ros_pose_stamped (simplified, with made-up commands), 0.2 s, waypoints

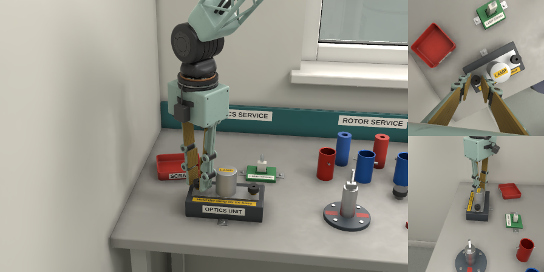R 733 -567 83, 0 0 -100, -81 59 0, 32. Base. Camera 572 499 745, 12 -88 -46, -99 -14 0
pose: {position: {x: 0.7332, y: -0.5670, z: 0.0828}, orientation: {x: -0.454, y: 0.891, z: 0.001, w: 0.000}}
gripper: {position: 0.0319}
base: {forward: 0.0000, left: 0.0000, turn_left: 0.000}

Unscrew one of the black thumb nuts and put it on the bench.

pose: {position: {x: 0.7332, y: -0.5667, z: 0.0827}, orientation: {x: -0.137, y: 0.991, z: 0.001, w: 0.001}}
gripper: {position: 0.0330}
base: {forward: -0.0006, left: 0.0000, turn_left: 0.000}
